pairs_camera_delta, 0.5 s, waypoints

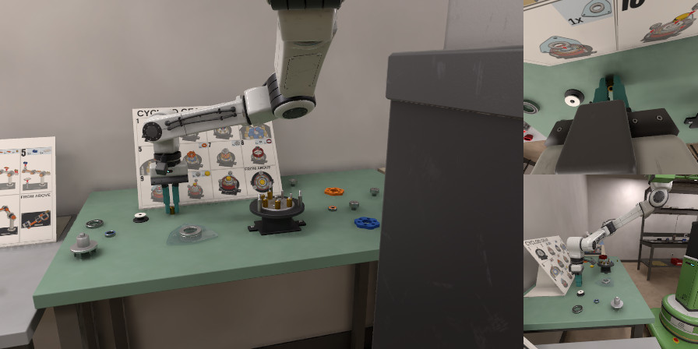R -242 89 1048, 2 96 27, 97 -8 23, 12. Base. Camera 389, -1 -96 -28

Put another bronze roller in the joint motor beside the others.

position x=+13 y=-38 z=-14 rotation rx=+0.1 ry=+0.0 rz=+0.0 grip=-12 | base forward=+0 left=+0 turn_left=+0.0
